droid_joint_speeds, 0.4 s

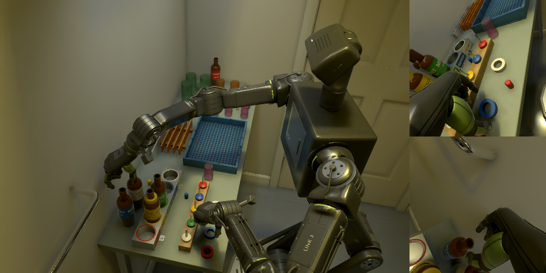R joints 79 1 -68 58 -133 73 -143, 642 49 199, -1 -2 -100, 96 27 -1, 27, tips 15 18 124, 15 76 125, 6 43 74, -10 40 66, -21 40 59. L joints 57 55 -85 127 51 -48 17, 354 103 46, 0 1 -100, -51 86 1, 41, tips 15 -8 124, 15 -85 125, 6 -43 74, -10 -40 66, -21 -39 59. Torso joints 435. Base. Camera 410 800 1021, -3 -77 -64, -100 2 2

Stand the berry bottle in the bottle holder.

[-0.02, 0.00, -0.01, 0.00, -0.01, -0.03, 0.01, 0.74, 0.000, 0.007, 0.000, 0.000, -0.005, 0.000, 0.000, 0.000, 0.000, 0.000, 0.000, 0.000, 0.002, -0.003, 0.002, 0.00, 0.00, 0.00, 0.00, 0.00, 0.00, 0.00, 0.58, 0.000, 0.000, 0.000, 0.000, 0.000, 0.000, 0.000, 0.000, 0.000, 0.000, 0.000, 0.000, 0.000, 0.000, 0.000, 0.000, 0.000, 0.000, 0.000]
